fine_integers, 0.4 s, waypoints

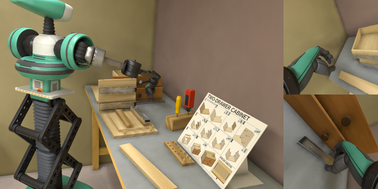R 619 -364 39, 16 -13 -98, 63 77 0, 28, tips 15 17 125, 15 76 125, 7 44 74, -10 40 66, -21 39 60. L 598 152 278, 26 -18 -95, -97 0 -26, 12, tips 16 -33 125, 24 -61 125, 7 -60 125, -10 -40 66, -21 -39 60. Base. Camera -1083 -1155 646, 85 43 -30, 47 -88 5
61899,-36418,3856,9881,27724,-1061,2844,1493,1671,12464,1502,7648,12511,656,4382,7435,-987,4021,6615,-2149,3887,5997,59793,15244,27808,-21243,21793,-4766,1210,1557,-3328,12476,2353,-6060,12528,659,-6015,12495,-966,-4015,6589,-2145,-3879,5976,0,0,0

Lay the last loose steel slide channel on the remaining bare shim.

61952,-35792,1560,9886,27729,-1063,2839,1506,1658,12464,1507,7617,12533,656,4381,7490,-990,4027,6678,-2123,3963,5934,59781,15247,27725,-21246,21796,-4758,1181,1541,-3321,12476,2361,-6015,12575,660,-6008,12497,-994,-4023,6533,-2125,-3872,5975,1,16,3
